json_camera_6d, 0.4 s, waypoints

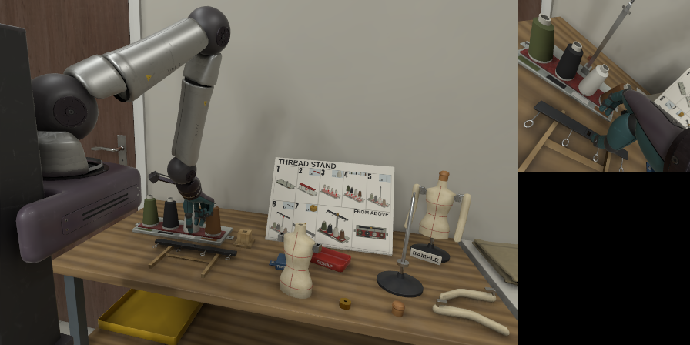R -200 166 1043, -5 97 24, 24 -22 94, 46, tips 15 16 125, 24 77 125, 6 78 125, -10 40 66, -22 39 60. Base. Camera 507, 5 -97 -24
{"arm": {"position": [-0.200, 0.166, 1.043], "rotation": [-0.969, -0.103, 0.224, 0.242, -0.224, 0.944], "gripper": 0.046, "thumb": [0.015, 0.016, 0.125], "index": [0.024, 0.077, 0.125], "middle": [0.006, 0.078, 0.125], "ring": [-0.010, 0.040, 0.066], "little": [-0.022, 0.039, 0.060]}, "base": [0.000, 0.000, 0.000]}

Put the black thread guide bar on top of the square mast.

{"arm": {"position": [-0.197, 0.198, 1.037], "rotation": [-0.969, -0.097, 0.225, 0.242, -0.222, 0.945], "gripper": 0.047, "thumb": [0.015, 0.016, 0.125], "index": [0.024, 0.077, 0.125], "middle": [0.006, 0.078, 0.125], "ring": [-0.010, 0.040, 0.066], "little": [-0.021, 0.039, 0.059]}, "base": [0.000, 0.000, 0.000]}
